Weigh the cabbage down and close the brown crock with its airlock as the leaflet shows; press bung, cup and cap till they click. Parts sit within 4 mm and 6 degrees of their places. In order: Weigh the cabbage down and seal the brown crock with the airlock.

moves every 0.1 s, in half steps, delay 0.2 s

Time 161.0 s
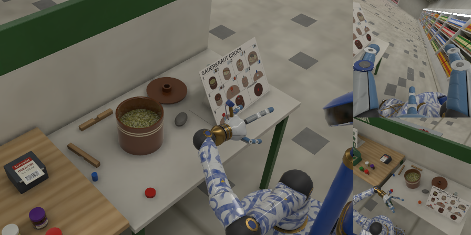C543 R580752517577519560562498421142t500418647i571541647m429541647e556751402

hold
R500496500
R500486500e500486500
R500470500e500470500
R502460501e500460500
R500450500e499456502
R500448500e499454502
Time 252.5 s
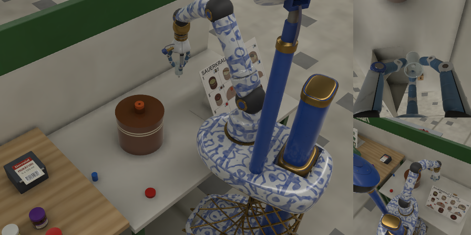C543 R509779631500600501483499599029t500479646i523513646m483511645e544674570

R444476420t501526486i466476476
R443476422t501526486i465476475
R442476422t501526486
R442478420t501527486i465477475
R442480420t501527486
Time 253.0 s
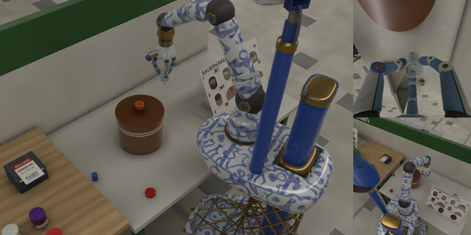C543 R493773609500600501483499599030t500478646i523513647m483511645e543669558

R441480419t501527486m528484481
R442482420
R446486426
R450492434
R462502450
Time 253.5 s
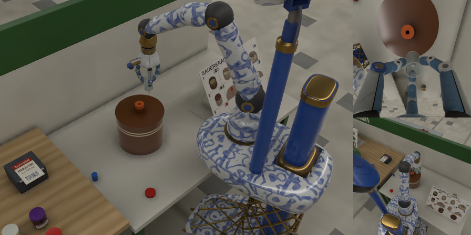C543 R475767585500600501483499599030t500478646i523513647m483511645e540669550

R477510467t501527485i465477474m528485482
R488508482
hold
hold
R501498503
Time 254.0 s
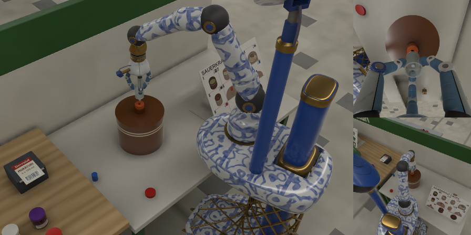C543 R471769579499600501483499599030t500478646i523513647m483511645e537670548

hold
hold
R502516501498500504500
R502530501498500506500t501527485i464477473m527485482
R502530501498500504500
R500526500t501527485m527485483
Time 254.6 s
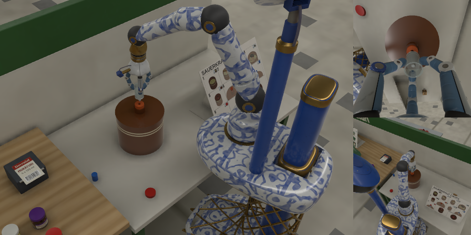C543 R471771579498600500483500599030t500478646i523513647m483511645e537670548

R500526500t501527485
R502526501t501527485
R502522501t501527485i464476473
R500520500t501527485
R501522503t501530482i461475468m531483478
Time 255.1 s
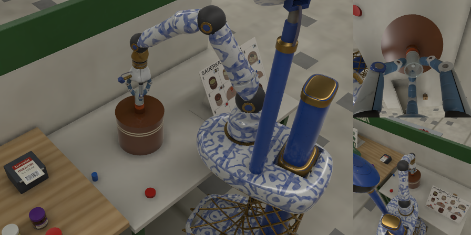C543 R471779579497600499483500599030t500478646i523513646m483511646e535672549

R501526503t500533480i459476468m537478469
R501526503t500536476i456475463m539477464
Rm538478465
Rm538478467
R501520503t500536477
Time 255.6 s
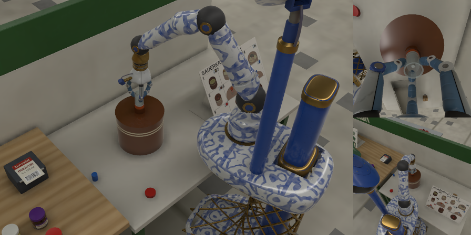C543 R471780579495600500483500599029t500478645i523513646m484509644e534672549

R499514502
R499504502
R501498503
R501492503
hold
hold
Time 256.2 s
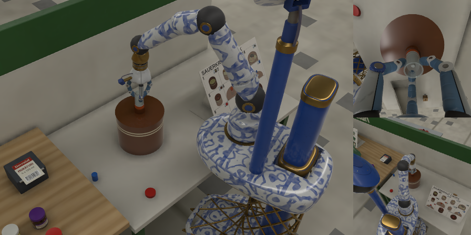C543 R471779579496600499483500599029t500478645i523513646m484509644e535672549

hold
Rm538478465
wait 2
R500496500
R500500500t500529484i464479475m532483476
Rt500510496i486492494m512493494
Rt500499500i500500501m500500501
Rt500499500i501500500m499500500
R502500501t500499500i501501500m499501500
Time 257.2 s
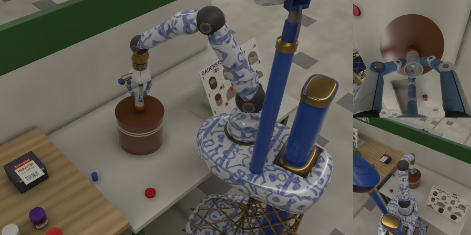C543 R471779579496600500483500599031t500477646i524514646m483509645e535672549

Rt500499499i501501499m499501499
Rt500495500i504503500m494504500
Rt500491500i506504500m491506501
Rt500493500i504503500m491505501
Rt500496500i501500500m494504501
R500496500t500503501i497498500m501500501
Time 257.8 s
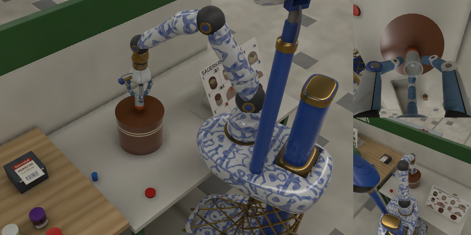C543 R471779579497600500483500599047t500468646i530517647m475514646e535672549

R500476500i496497500
R501452498499500502500t500504500i496497500
R499440493500500504500t500508498i489494497m510494497
R492438488502500510500t500501500i498499500m501499500
R482450475504498517500
